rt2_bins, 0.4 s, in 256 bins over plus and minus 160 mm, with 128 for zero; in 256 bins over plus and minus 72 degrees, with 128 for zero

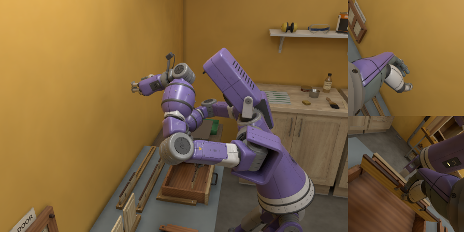R 310 -126 112, 3 16 -99, -100 -6 -4, 3, tips 17 39 125, 22 58 123, 5 57 124, -10 40 66. L 533 72 623, 67 -71 -20, -63 -69 35, 28, tips 15 -25 125, 24 -68 125, 7 -68 125, -10 -40 66. Base. Camera 120 1158 1005, 22 -88 -42, -97 -23 -1

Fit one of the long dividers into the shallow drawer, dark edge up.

0 128 128 119 127 128 128 255 128 128 128 128 128 128 128 128 128 128 128 128 128 128 128 128 128 128 180 128 128 128 128 128 128 128 128 128 128 128 128 128 128 128
